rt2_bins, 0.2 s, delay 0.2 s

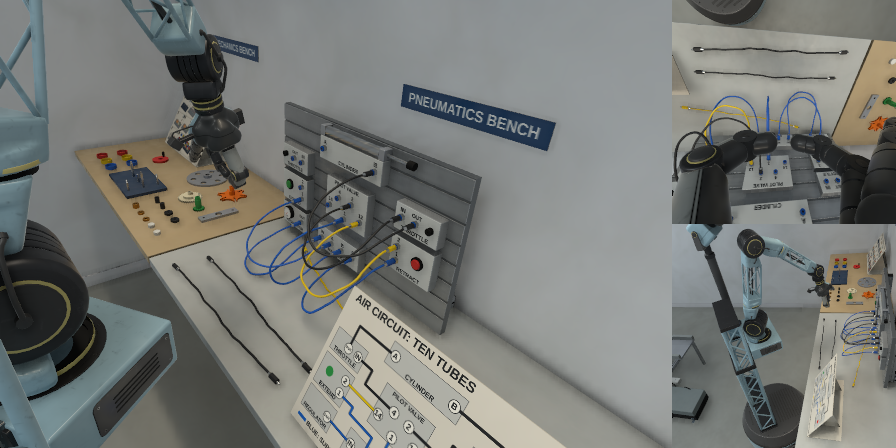R 577 18 377, 26 -4 -96, 53 84 11, 15, tips 0 -20 157, 30 125 157, 0 18 160, -30 125 157. Base. Camera -202 -471 769, 84 25 -49, 31 -95 5

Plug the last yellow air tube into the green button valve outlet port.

0 121 82 127 128 130 91 230 128 128 128 128 128 128 128 128 128 128 128 128 128 128 128
